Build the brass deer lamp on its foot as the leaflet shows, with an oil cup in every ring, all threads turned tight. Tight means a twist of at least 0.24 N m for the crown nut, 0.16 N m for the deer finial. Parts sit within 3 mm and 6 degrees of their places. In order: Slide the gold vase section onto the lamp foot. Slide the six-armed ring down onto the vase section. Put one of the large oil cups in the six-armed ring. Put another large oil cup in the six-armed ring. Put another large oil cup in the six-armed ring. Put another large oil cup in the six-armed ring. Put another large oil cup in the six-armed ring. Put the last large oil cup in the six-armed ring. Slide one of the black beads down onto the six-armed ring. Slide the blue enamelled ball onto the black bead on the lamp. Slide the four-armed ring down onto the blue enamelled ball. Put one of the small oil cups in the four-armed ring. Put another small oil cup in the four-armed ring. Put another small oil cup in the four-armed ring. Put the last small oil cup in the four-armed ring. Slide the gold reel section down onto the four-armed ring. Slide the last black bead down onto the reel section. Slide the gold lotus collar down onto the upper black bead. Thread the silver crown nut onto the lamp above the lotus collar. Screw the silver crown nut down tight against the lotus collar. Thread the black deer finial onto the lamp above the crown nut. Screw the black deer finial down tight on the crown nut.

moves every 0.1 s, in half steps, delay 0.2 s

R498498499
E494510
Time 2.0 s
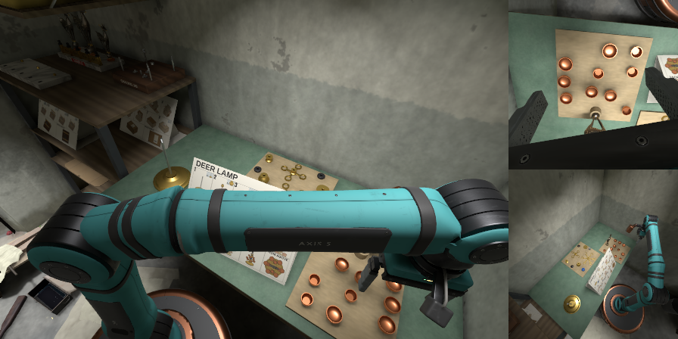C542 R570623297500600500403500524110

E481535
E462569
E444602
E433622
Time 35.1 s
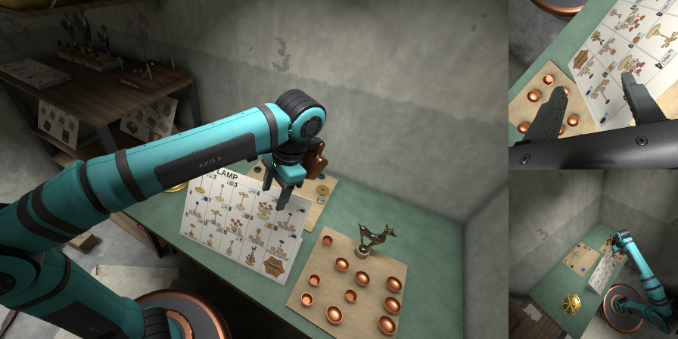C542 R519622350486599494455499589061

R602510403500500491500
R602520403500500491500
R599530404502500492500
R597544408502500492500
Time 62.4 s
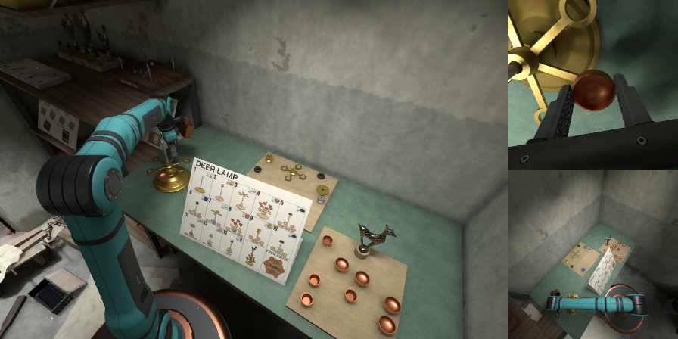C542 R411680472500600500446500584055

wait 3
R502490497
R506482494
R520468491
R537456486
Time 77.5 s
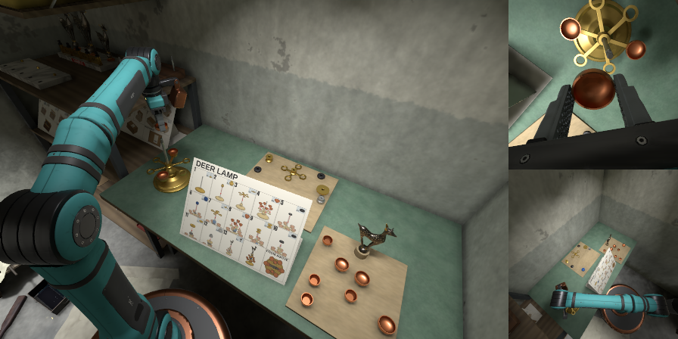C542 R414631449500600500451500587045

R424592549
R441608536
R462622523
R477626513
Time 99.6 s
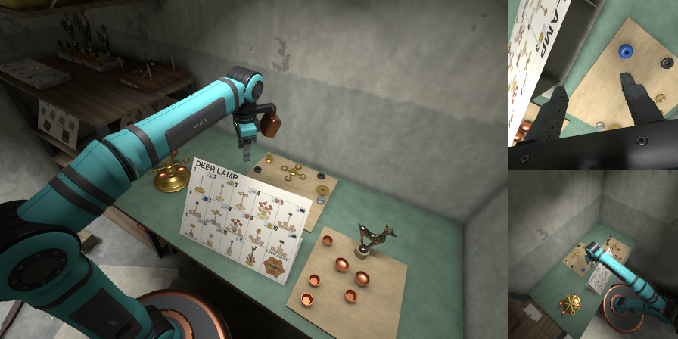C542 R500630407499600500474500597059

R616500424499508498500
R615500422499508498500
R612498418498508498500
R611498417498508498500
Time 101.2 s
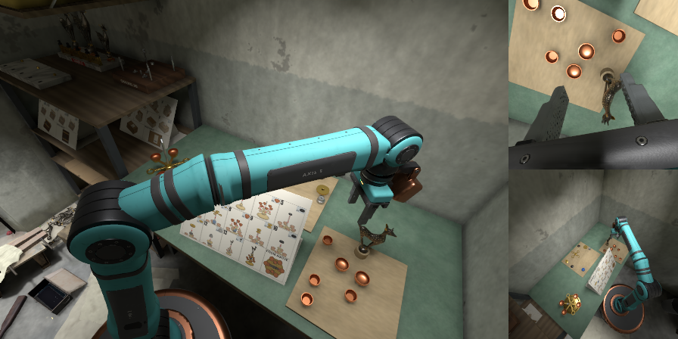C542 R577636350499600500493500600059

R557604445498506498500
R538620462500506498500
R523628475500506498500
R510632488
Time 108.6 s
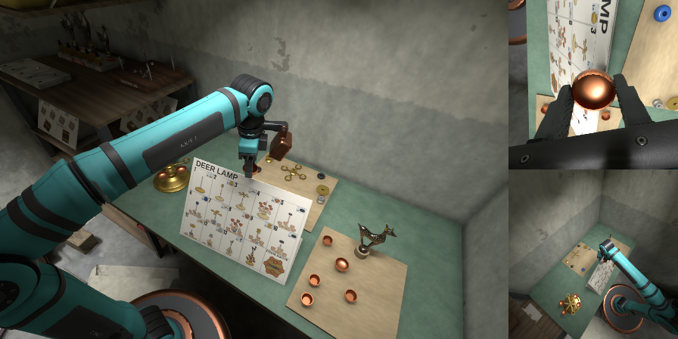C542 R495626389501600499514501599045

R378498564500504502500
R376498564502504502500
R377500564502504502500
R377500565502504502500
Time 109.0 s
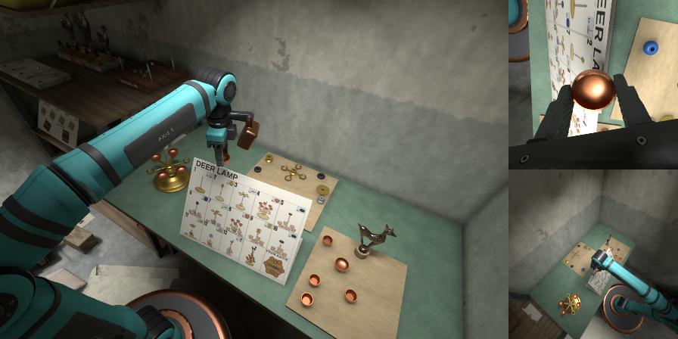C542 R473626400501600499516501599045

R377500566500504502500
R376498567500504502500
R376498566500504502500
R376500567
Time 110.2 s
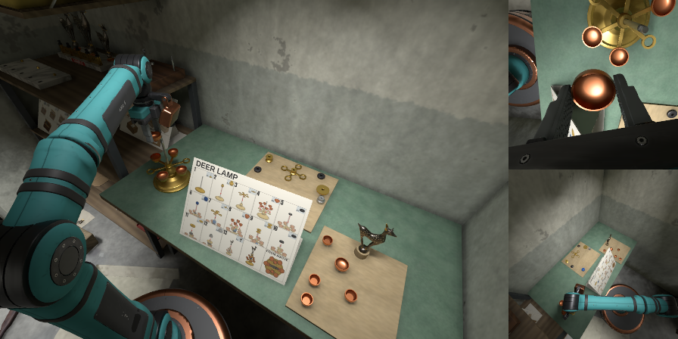C542 R410632434501600500523500597045

R435612536
R456624523500502502500
R476628512502504501500
R489622505
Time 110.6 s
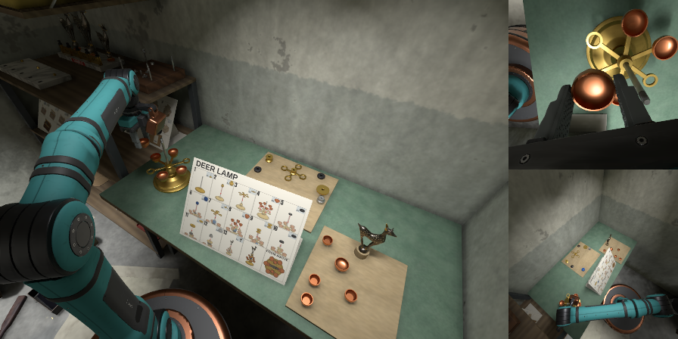C542 R397647441501600499524501597045

R498610500
R500582500
R501556498
R501528498
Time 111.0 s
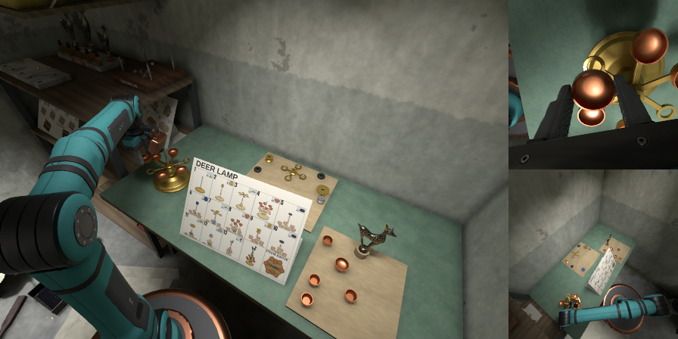C542 R394669443500600500526500597045

hold
hold
hold
hold
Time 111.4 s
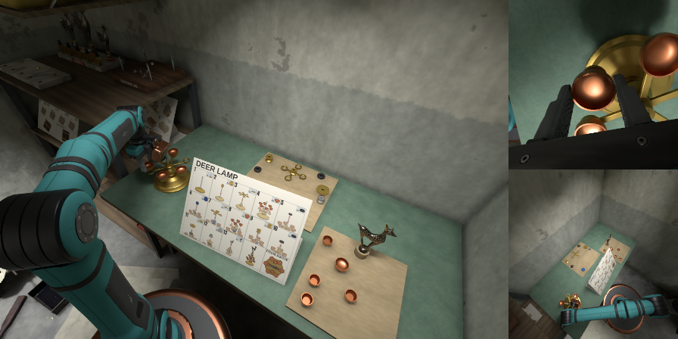C542 R394676443500600500526500597045

hold
hold
R503498497
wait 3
R502502499
R502508499
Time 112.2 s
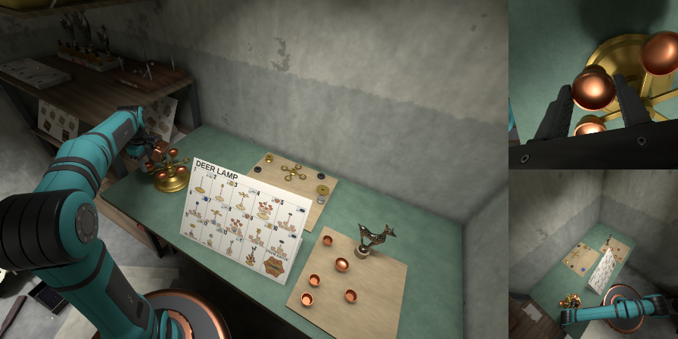C542 R394677443500600500526500597045

R502514499
R501516498
R499514498
R499508498
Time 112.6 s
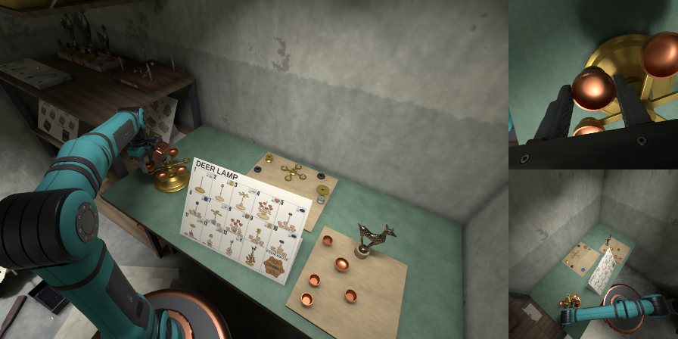C542 R394679443500600500526500597045

hold
hold
hold
R501498498500500500511
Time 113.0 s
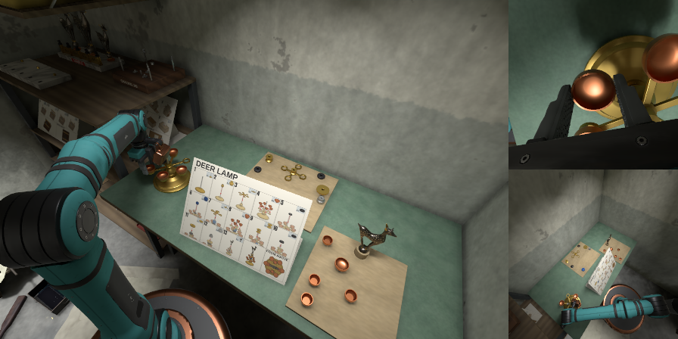C542 R394680443500600500526500597045

hold
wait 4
R502490499
R502478499
R501456498
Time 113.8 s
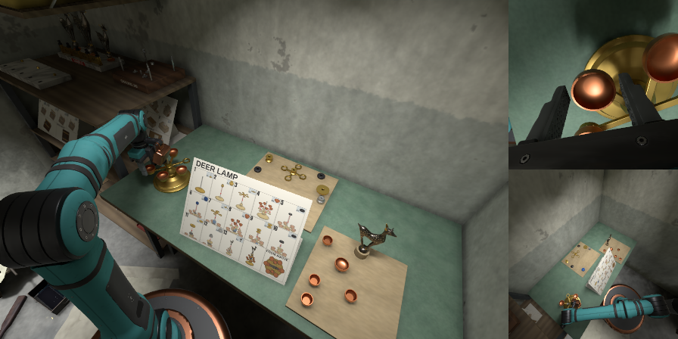C542 R394680443500600500526500597056

R501434498
R509406494500502500500
R518384489500504500500
R536378480
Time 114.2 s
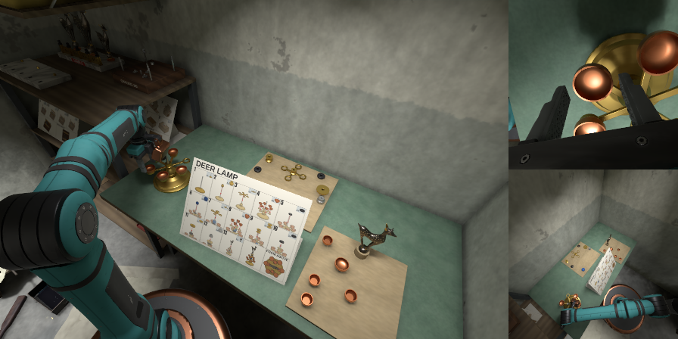C542 R394673443500600500526500597056

R554382470500504500500
R576398460500504500500
R592414451500506500503
R602434445500506500500
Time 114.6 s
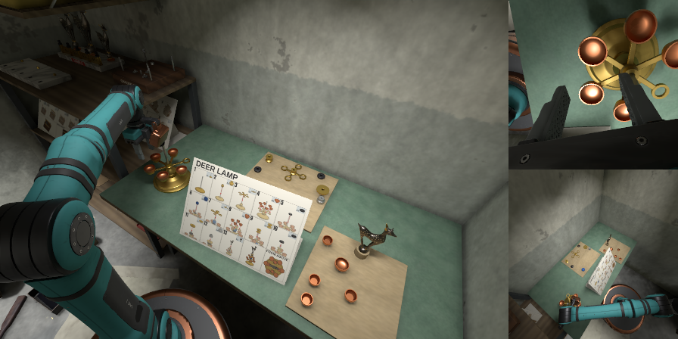C542 R401652440500600500528500596056

R610448441
R615462438499506498500
R618472436499506498500
R620484437499506498500
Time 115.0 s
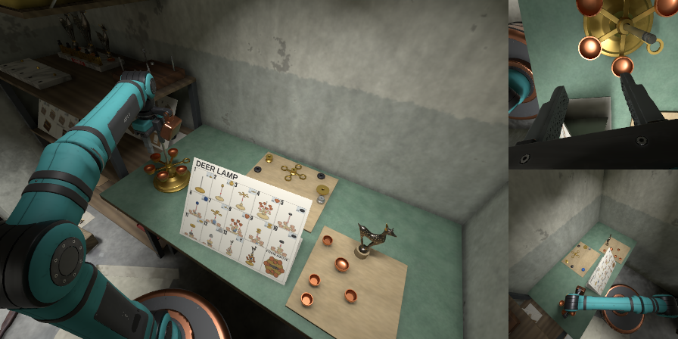C542 R416642432499600500531500595059

R622490437499506498500
R622496438499506498500
R622498437499506498500
R621500436499506498500
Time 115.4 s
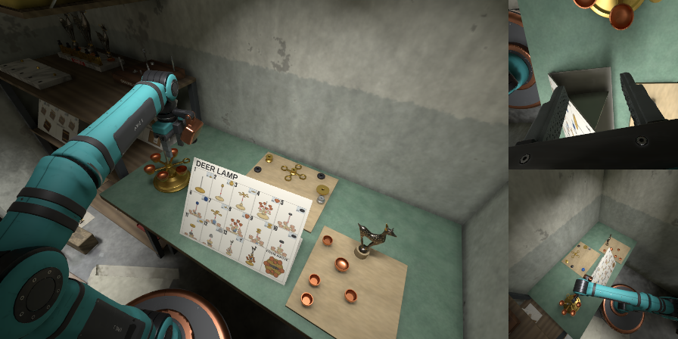C542 R439638420499600500535500594059

R621502436499506498503
R621500435499506498500
R621500436499506498500
R623500436499506498500
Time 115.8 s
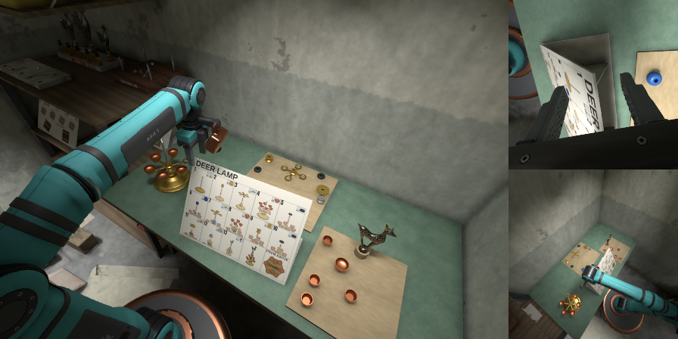C542 R458638410499600500537500593062

R622500435499506498500
R622500436498506496500
R620500435498506496500
R620500436498508496500
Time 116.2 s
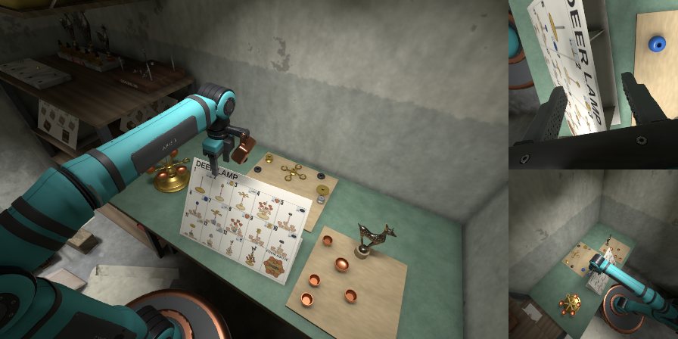C542 R482638398499600501541500591062

R621500437
R623500436499506498500
R623500437499506498500
R622500436499508498500
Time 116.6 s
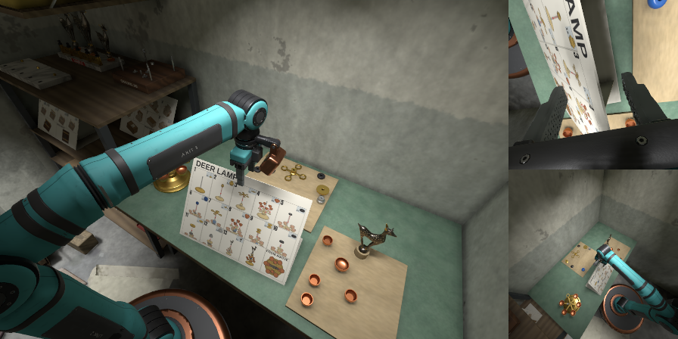C542 R503638387499600500545500589062

R623502437
R622500435499506498500
R622502436499506498500
R620504436499506498500
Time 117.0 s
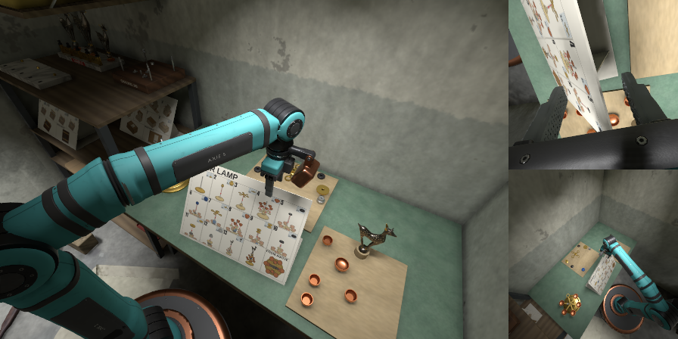C542 R524638377499600501548500588062

R620510436499506498500
R619518438499506498500
R619526439499506498500
R614540441499506498500
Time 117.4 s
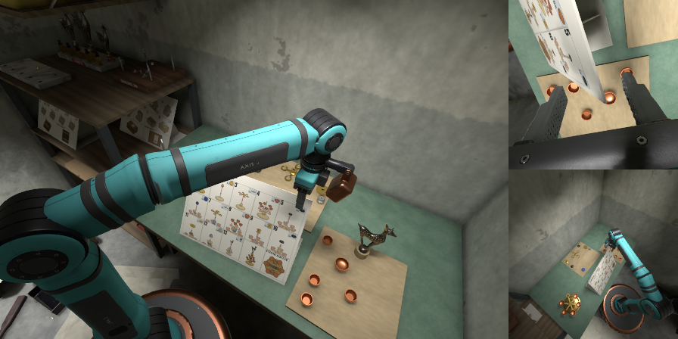C542 R545638366499600501551500586062

R610552442499506498500
R599570447
R588586453499504498500
R570604461499504498500
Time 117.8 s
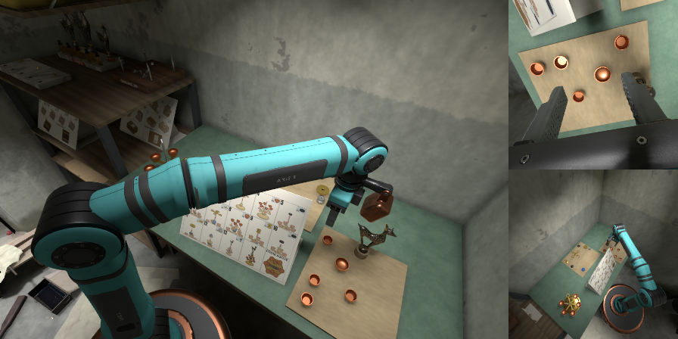C542 R565646355499600501555500584062

R552618470499506498500
R533626481
R516628491499504498500
R505620497
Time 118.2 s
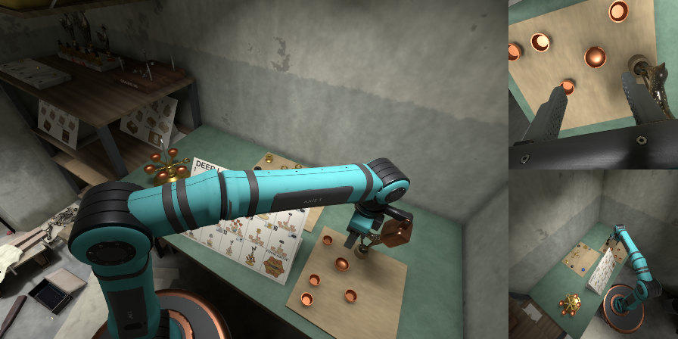C542 R577664349499600500557500582062

R499604498
R498578497
R496552498
R499526498500502500500
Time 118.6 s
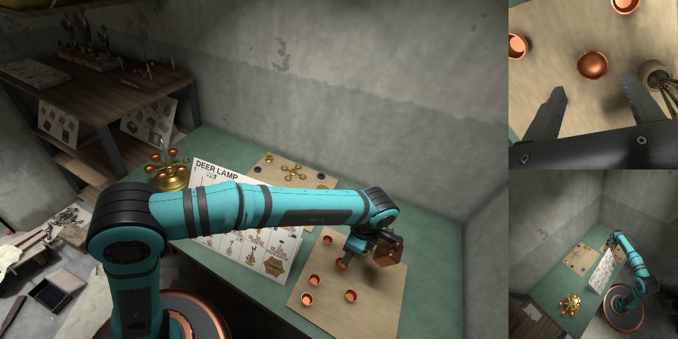C542 R578685348500600500558500582062

R497510500
hold
hold
hold
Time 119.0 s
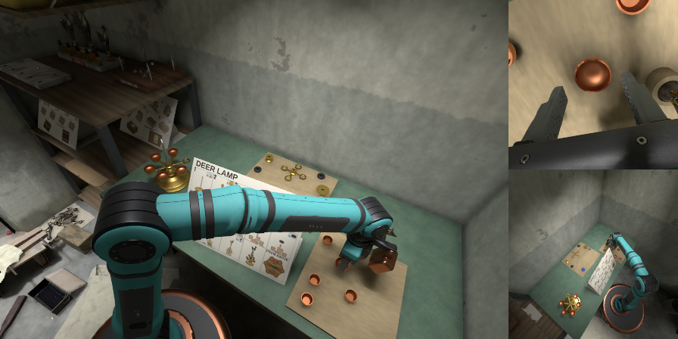C542 R578690348500600500558500581062

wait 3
R497496500
hold
hold
R496504498
R494514499
R494526499
R496532501
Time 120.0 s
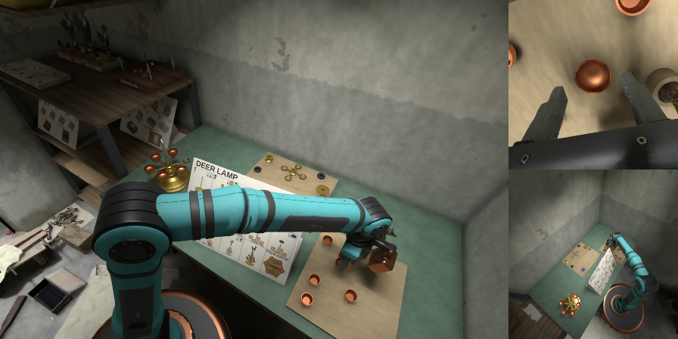C542 R578691348500600500559500581062

R497532500
R497526500
R497516500
R497510500
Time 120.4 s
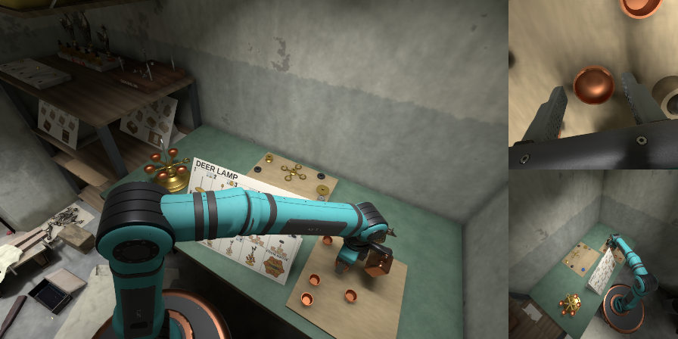C542 R578696349499600500559501581062

hold
hold
hold
R499496498500500500472
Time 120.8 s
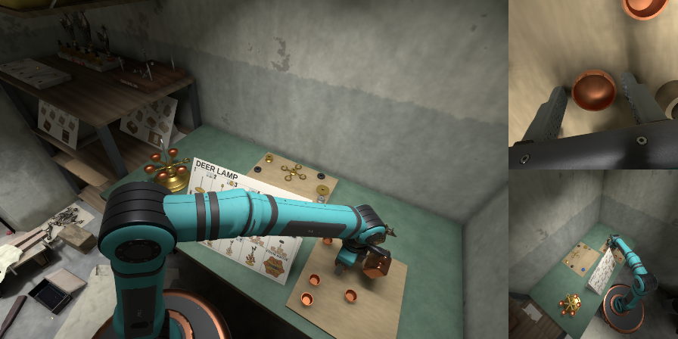C542 R578698349500600500559500581062

hold
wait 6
R497488500
R497476500
R497452500
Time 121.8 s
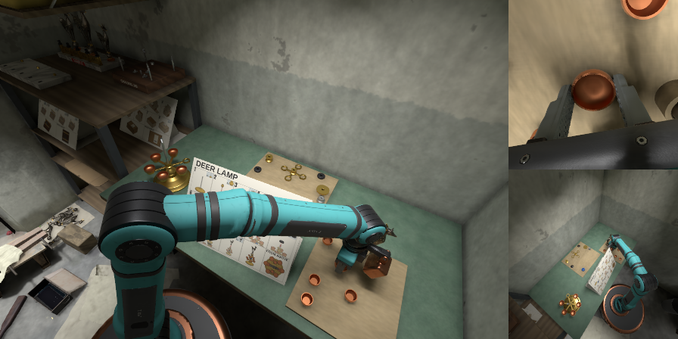C542 R578698349499600500559500581045

R499428498
R499398498
R499376498
R499364498500498500500
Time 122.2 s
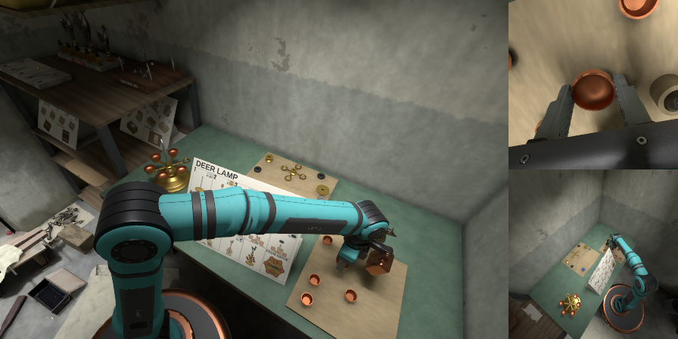C542 R578692349500600500559500581045

R497360500
R494360502500498500500
R489360505
R477364516500498500500
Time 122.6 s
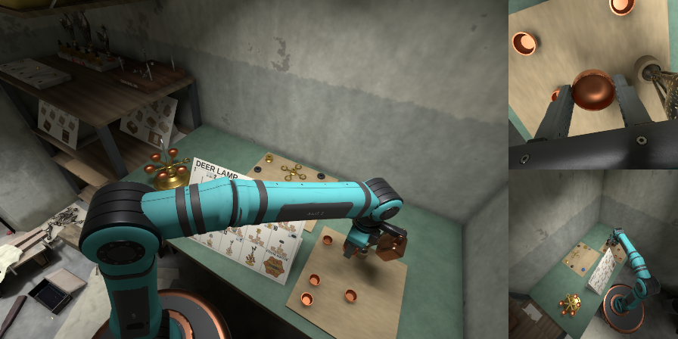C542 R578667349500600500558500582045

R462372527
R441384541500498500500
R425400553
R408420564500498500500
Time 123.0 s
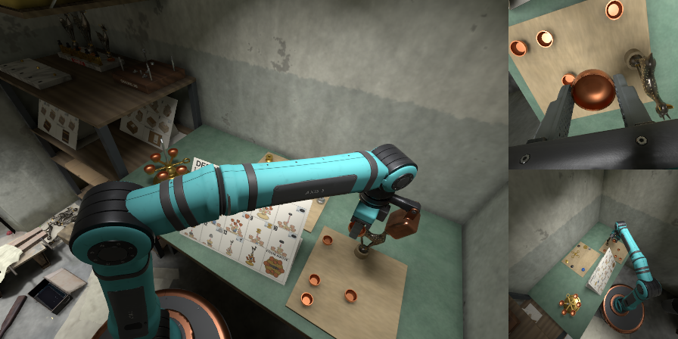C542 R574644352500600500557500582045

R401436571
R394452575501498502500
R392466579503498501500
R390478580
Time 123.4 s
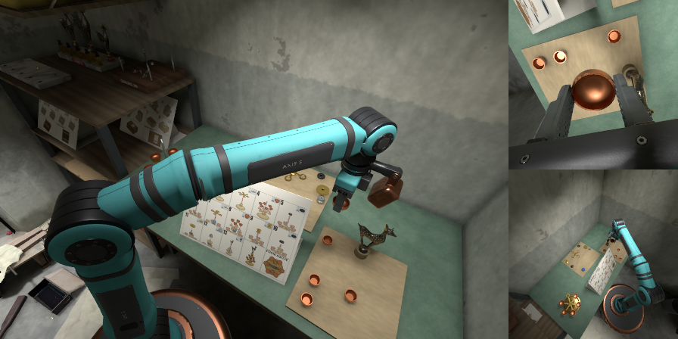C542 R558630364500600499556501583045

R389484582503498501500
R387492583501498502500
R387496583501496502500
R387498582
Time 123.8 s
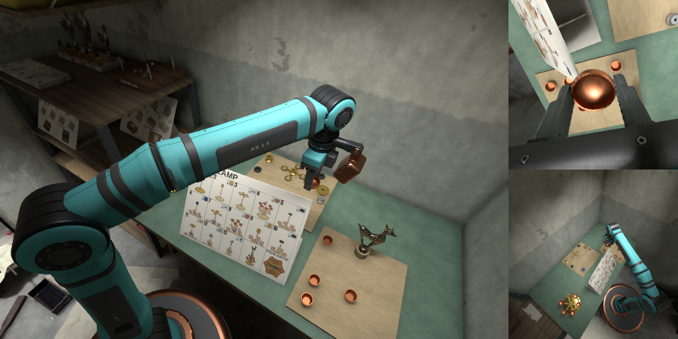C542 R542627376500600500556500583045

R386498582
R387498583501498502500
R387500583
R386500582501498502500
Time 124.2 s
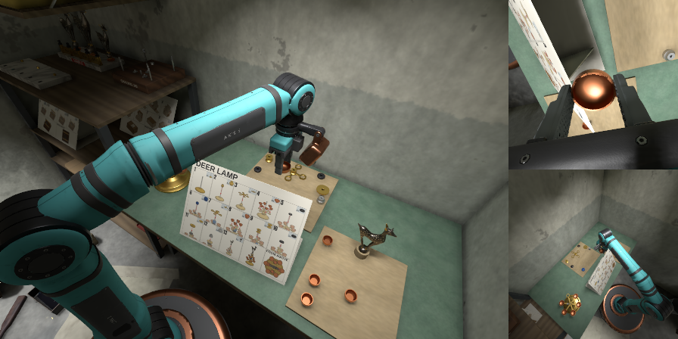C542 R520626392500600500554500584045

R386500582
R385500584501498502500
R387498583
R387500583501496502500
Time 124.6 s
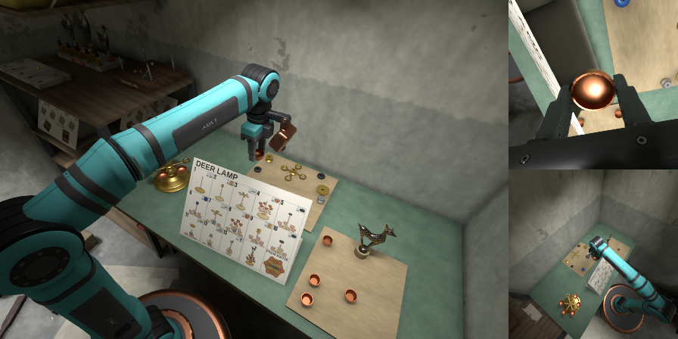C542 R500626407500600499553500585045

R386500582
R387500584
R388500585501498502500
R387502584
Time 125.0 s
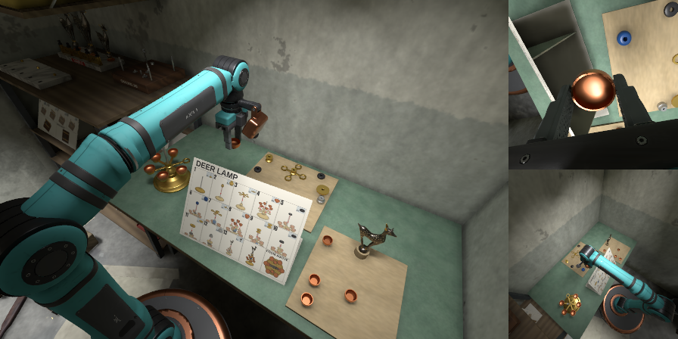C542 R483626420500600499552500586045

R386506582501498502500
R388512581
R390520581501498502500
R392532580
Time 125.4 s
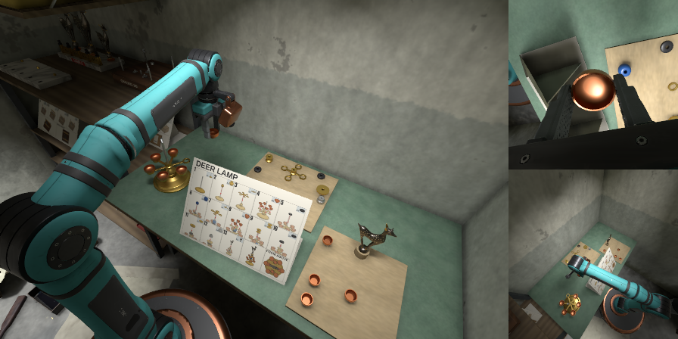C542 R462627436500600499551500586045

R393542579501498502500
R400560575503498501500
R410576568
R426598556501498502500
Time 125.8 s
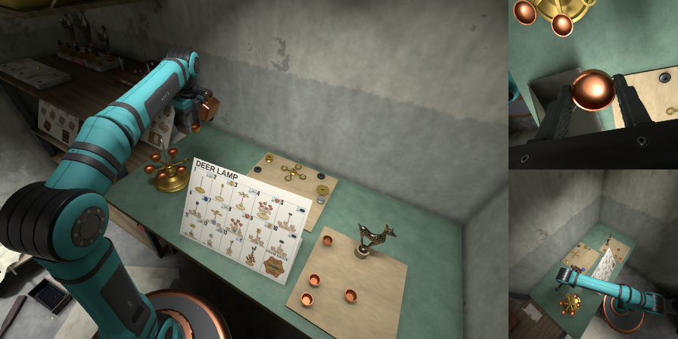C542 R443632450500600499550501587045

R441612543
R460626527501498502500
R477630516
R491624508
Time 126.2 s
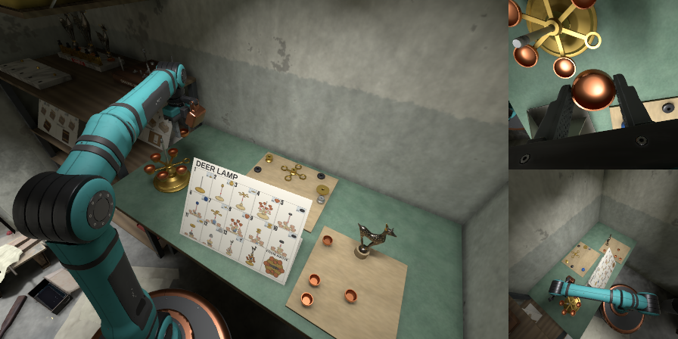C542 R430649460500600499549501587045

R498608501
R502582499
R501556497
R501528497
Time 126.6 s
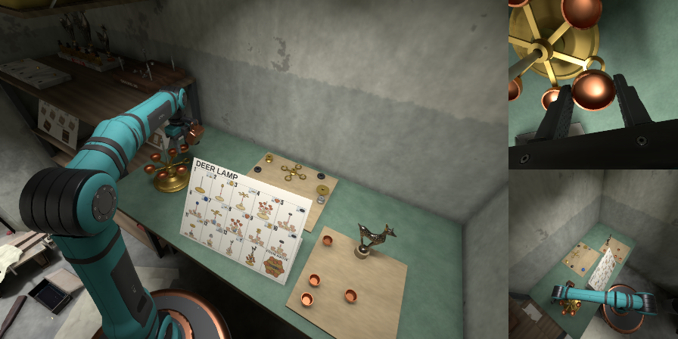C542 R428669462500600500549500587045

hold
R501500497
hold
hold
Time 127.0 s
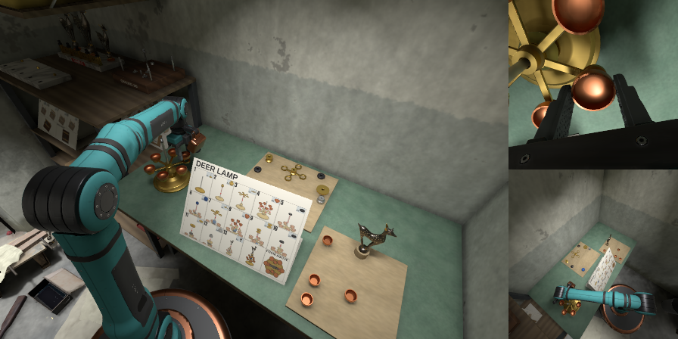C542 R428676461500600500549500587045

hold
hold
R502498499
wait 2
R500502500
R500508500
R500514500
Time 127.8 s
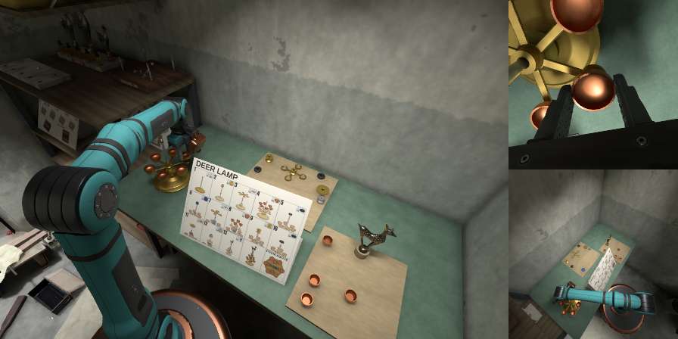C542 R428677461500600500549500587045

R500516500
R499514498
R499508498
hold
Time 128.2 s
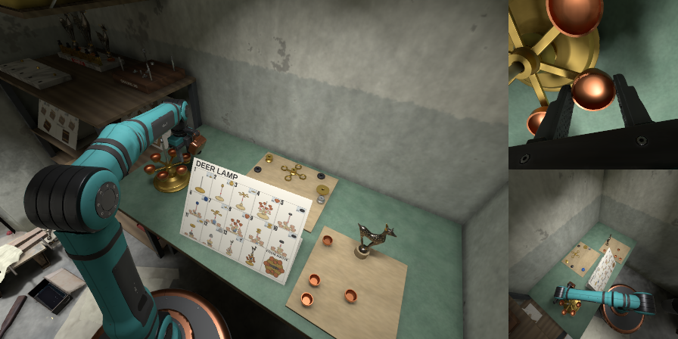C542 R428680462500600500549500587045

hold
R502498499500498500511
hold
hold
R499498498
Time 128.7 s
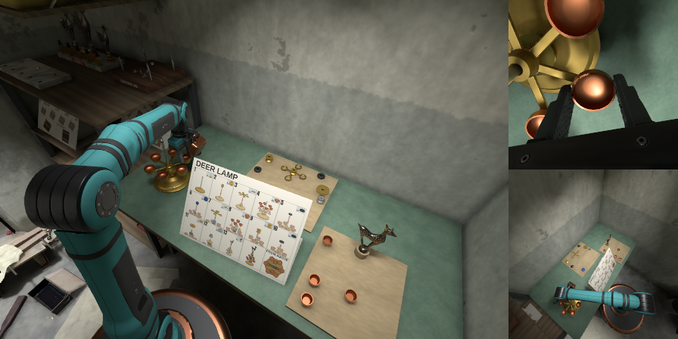C542 R428680462500600500548500588056

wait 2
R501492497
R504484498
R511470499
R521458500501498502500
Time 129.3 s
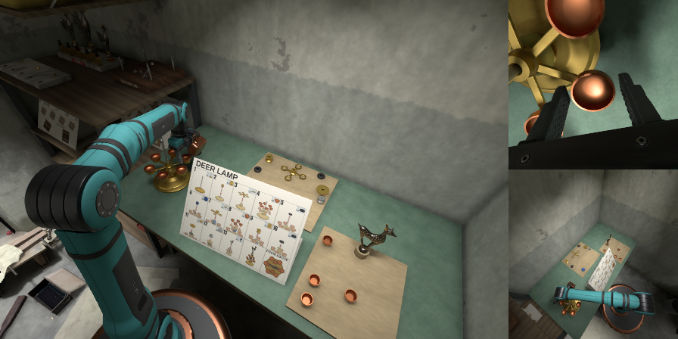C542 R428680462500600500548500588056

R549452503503492505500
R580454504505484509500
R606468508507478512500
R618484509505474515497
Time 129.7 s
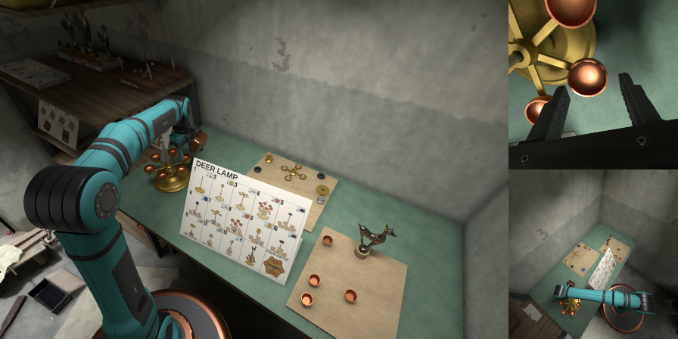C542 R433673462498600501546500589056

R622500509507470516500
R622510509507468519500
R621516507507468519500
R619522507504468520500
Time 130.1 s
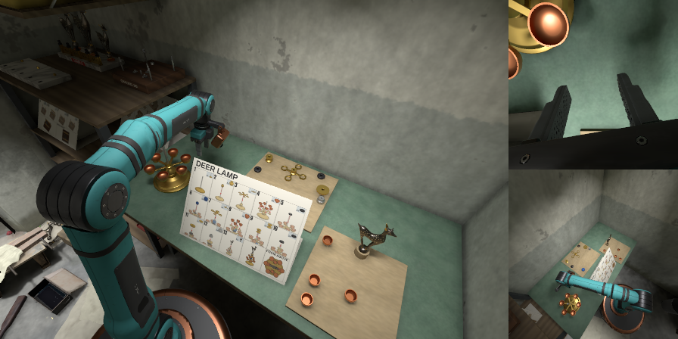C542 R454671464488599503530500595053

R619528507503466520500
R617532507504466520500
R616536505503468520500
R615538505502470520500
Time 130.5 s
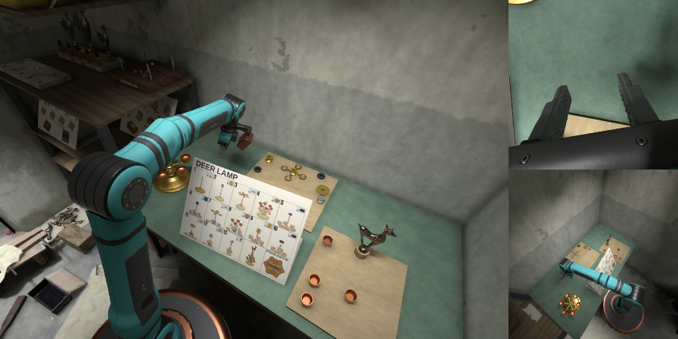C542 R472674466476597503513501599053

R612544505499470518500
R608548504498472516500
R592548502497478512500
R574546502499484510500
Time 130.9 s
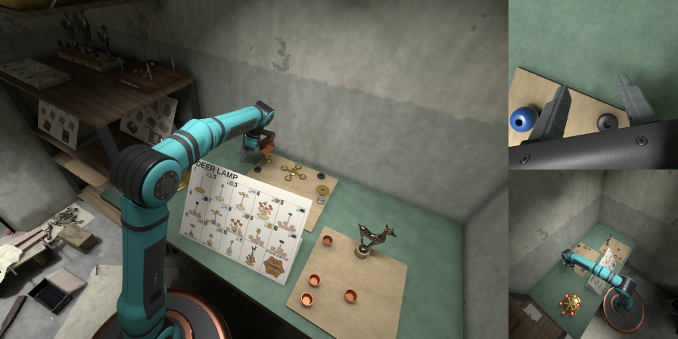C542 R495683467463593497491500600053

R548538501
R528530501
R510516500
R502506498
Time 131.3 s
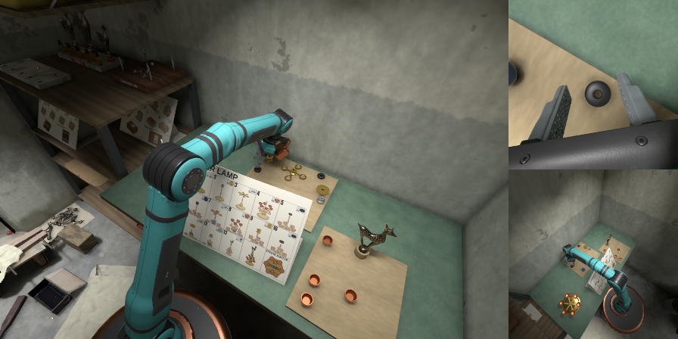C542 R508691468458590492482500598053

hold
hold
hold
hold
